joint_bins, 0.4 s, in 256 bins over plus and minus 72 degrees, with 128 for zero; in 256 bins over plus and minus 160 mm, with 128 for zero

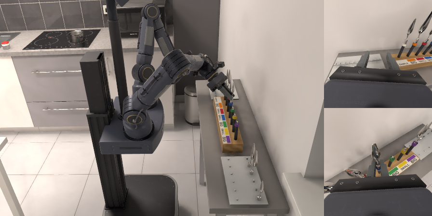R joints -3 37 44 106 -92 83 111, 518 -100 172, 66 -39 -64, -50 -86 0, 13. L joints 33 10 13 147 -35 -52 172, 444 224 143, 95 -24 -22, -25 -97 0, 50. Torso joints 519. Base. Camera 288 -1411 916, -7 85 -52, 100 5 -5

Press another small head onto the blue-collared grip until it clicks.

128 129 128 129 128 127 129 0 128 128 128 128 128 128 128 117 128 128 128 128
